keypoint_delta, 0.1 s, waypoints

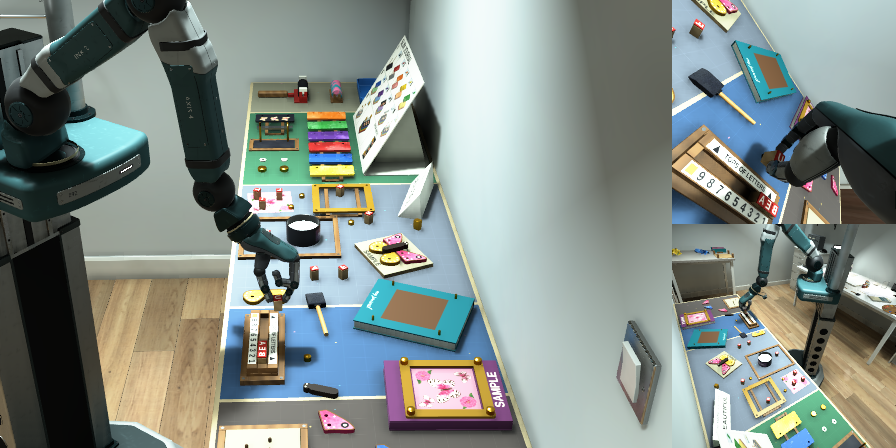R -98 903 1347, 0 97 -23, 100 0 2, 6, tips 15 31 124, 16 59 125, 7 44 72. Base. Camera 1017, 1 48 87, 100 -1 0

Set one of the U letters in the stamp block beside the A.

R475530469503500500494500499t500502500i501498500m500500500 B501500500
